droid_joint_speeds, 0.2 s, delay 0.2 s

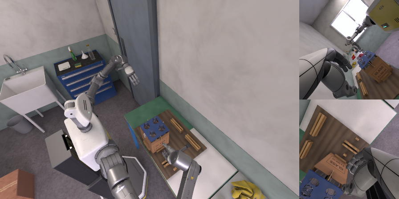R joints -17 87 20 122 -65 75 -60, 380 -308 270, 13 92 -37, -2 -37 -93, 44, tips 14 21 134, 25 80 135, 6 81 135, -11 82 132. L joints 47 66 -6 109 135 -82 -50, 531 230 405, 12 -47 -87, 27 86 -43, 49, tips 13 -18 134, 25 -83 136, 6 -84 135, -12 -84 132. Torso joints 742. Base. Camera 126 -576 1135, 38 57 -73, 78 -62 -8

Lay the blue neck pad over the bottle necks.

done
